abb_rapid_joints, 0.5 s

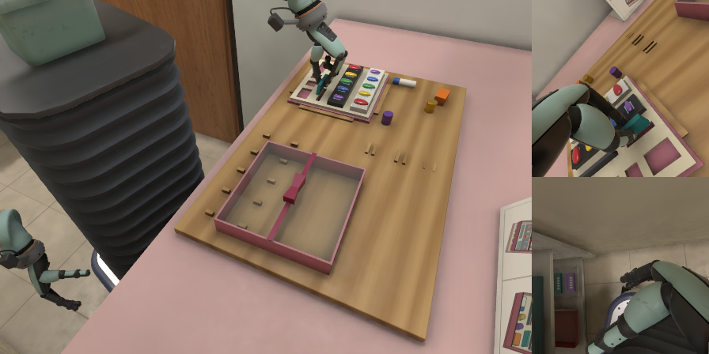R joints -28 13 -19 64 -143 1 -79, 135 -236 552, 67 57 -47, -5 -60 -80, 81, tips 13 -10 103, 18 89 104, 3 90 105. L joints 7 86 -46 131 37 -65 110, 317 365 863, -6 -6 -100, -94 -32 8, 0, tips 14 -30 104, 14 -45 106, 6 -38 52. Torso joints 314. Base. Camera 661 -176 1255, -47 48 -74, 74 68 -2
T_ROB_R: MoveAbsJ [-27.5,12.7,-19.3,64.3,-142.7,0.9,-78.7], vmax, fine, tool0;
T_ROB_R: g_MoveTo 80.6;
T_ROB_R: Set_thumb [12.7,-10.5,103.3];
T_ROB_R: Set_index [17.8,89.1,104.2];
T_ROB_R: Set_middle [3.4,89.7,105.3];
T_ROB_L: MoveAbsJ [7.4,86.1,-45.6,130.6,37.1,-65.0,109.8], vmax, fine, tool0;
T_ROB_L: g_MoveTo 0.0;
T_ROB_L: Set_thumb [13.6,-30.2,104.0];
T_ROB_L: Set_index [14.0,-44.8,105.6];
T_ROB_L: Set_middle [5.5,-37.7,52.4];
Set_torso [313.7];
Set_base [0.0,0.0,0.0];

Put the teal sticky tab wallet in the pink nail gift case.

T_ROB_R: Set_thumb [12.6,-10.3,103.3];
T_ROB_R: Set_index [17.8,89.0,104.3];
T_ROB_R: Set_middle [3.4,89.6,105.3];
T_ROB_L: MoveAbsJ [6.9,85.9,-45.6,129.8,35.8,-62.7,108.9], vmax, fine, tool0;
T_ROB_L: g_MoveTo 0.4;
T_ROB_L: Set_thumb [15.6,-40.2,100.8];
T_ROB_L: Set_index [15.7,-33.8,101.4];
T_ROB_L: Set_middle [5.5,-37.7,52.3];
